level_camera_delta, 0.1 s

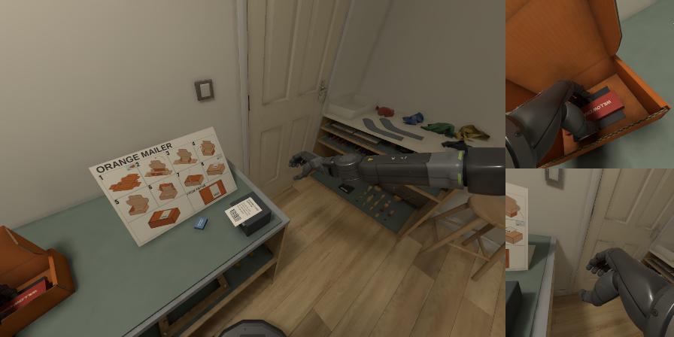R 165 439 506, -46 86 23, -12 -32 94, 44, tips 15 17 124, 21 77 126, 4 76 125, -12 77 121, -28 79 109. L -628 556 104, 10 99 11, 74 0 -68, 37, tips 15 -19 124, 21 -71 126, 4 -72 125, -13 -72 122, -27 -68 109. Base. Head 0 38. Camera 1396, 0 65 76, 100 0 0

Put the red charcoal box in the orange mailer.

R500500500500500500501t500500500i500500500m500500500l500500500 L500500500500500500492t500497500i500502500m500501500r500501500l500500500 B500500500 E500500
